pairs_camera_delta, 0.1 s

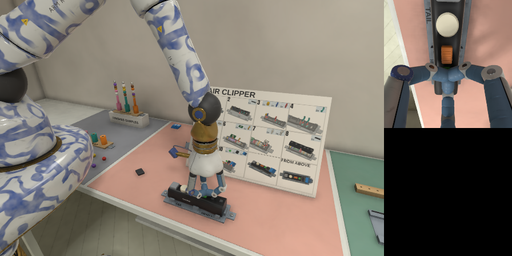R 37 182 582, 3 90 44, 81 -29 52, 0, tips 0 -5 131, 5 3 131, -5 3 131. Base. Camera 467, -2 -90 -44

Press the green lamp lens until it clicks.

position x=-2 y=+1 z=-1 rotation rx=-0.1 ry=-0.2 rz=+0.4 grip=+24 thumb thumb_x=+0 thumb_y=+16 thumb_z=-17 index index_x=-24 index_y=-13 index_z=-30 middle middle_x=+23 middle_y=-13 middle_z=-30
